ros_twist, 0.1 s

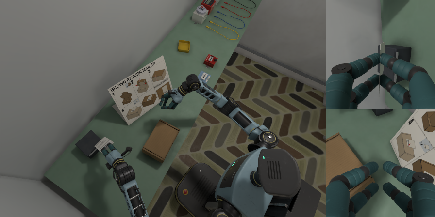R 624 -40 211, 30 64 -71, 90 -43 0, 5, tips 18 -11 131, 19 11 131, -19 11 131, -19 -11 131. L 683 336 185, 84 -15 -52, -53 -3 -85, 0, tips 19 4 129, 19 -6 130, -19 -6 131, -19 3 130. Base. Camera 372 364 1094, 24 -39 -89, -76 -65 8

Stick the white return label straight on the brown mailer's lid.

right_twist: {linear: {x: 0.000, y: 0.000, z: 0.000}, angular: {x: 0.00, y: 0.00, z: 0.00}}
right_gripper: {position: 0.005}
right_thumb: {thumb_x: 0.000, thumb_y: 0.000, thumb_z: 0.000}
right_index: {index_x: 0.000, index_y: 0.000, index_z: 0.000}
right_middle: {middle_x: 0.000, middle_y: 0.000, middle_z: 0.000}
right_ring: {ring_x: 0.000, ring_y: 0.000, ring_z: 0.000}
left_twist: {linear: {x: -0.146, y: -0.217, z: -0.001}, angular: {x: 0.08, y: 0.02, z: 0.12}}
left_gripper: {position: 0.000}
left_thumb: {thumb_x: 0.000, thumb_y: 0.000, thumb_z: 0.000}
left_index: {index_x: 0.000, index_y: 0.000, index_z: 0.000}
left_middle: {middle_x: 0.000, middle_y: 0.000, middle_z: 0.000}
left_ring: {ring_x: 0.000, ring_y: 0.000, ring_z: 0.000}
cmd_vel: {linear: {x: 0.000, y: 0.000}, angular: {z: 0.00}}
